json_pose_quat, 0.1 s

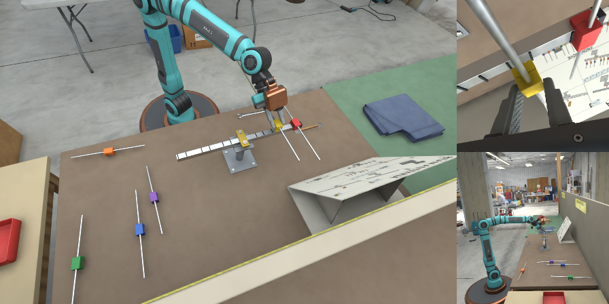R 708 228 191, 74 8 -67, 12 96 24, 26. Camera 1066 -163 788, -46 25 -85, 44 90 3
{"arm": {"position": [0.708, 0.228, 0.191], "rotation": [0.397, 0.103, 0.908, 0.088], "gripper": 0.026}}

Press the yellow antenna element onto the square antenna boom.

{"arm": {"position": [0.707, 0.229, 0.184], "rotation": [0.396, 0.102, 0.908, 0.089], "gripper": 0.000}}
